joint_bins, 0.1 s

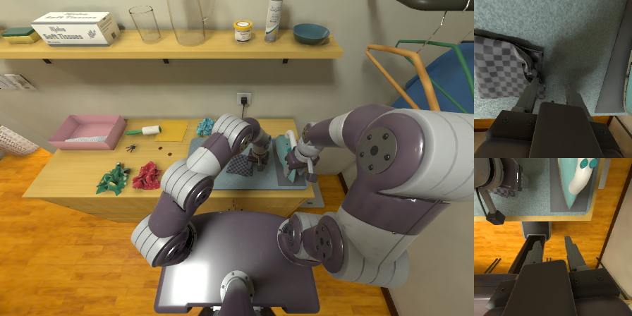R joints 7 -12 28 125 0 38 -18, 301 -222 1123, 0 0 -100, 18 -98 0, 46. L joints -38 51 17 76 1 36 24, 431 -105 941, -1 0 -100, -23 -97 1, 56. Torso joints 815. Base. Head 0 57. Camera 12 -2 1677, 54 0 -84, 0 -100 0

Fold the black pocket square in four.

128 128 128 128 128 128 128 126 129 123 128 131 128 130 127 152 128 128 128 128 128 128
